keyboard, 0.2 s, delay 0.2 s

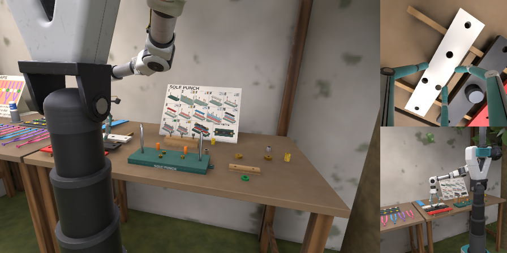R -412 324 864, 0 100 0, -21 0 -98, 63, tips 0 -45 199, 27 20 199, -28 20 198. Base. Camera 351, 1 29 96, 100 -4 0

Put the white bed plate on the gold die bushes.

> r6 x15 thumb 0 -3 1 index 4 -1 0 middle -3 1 0
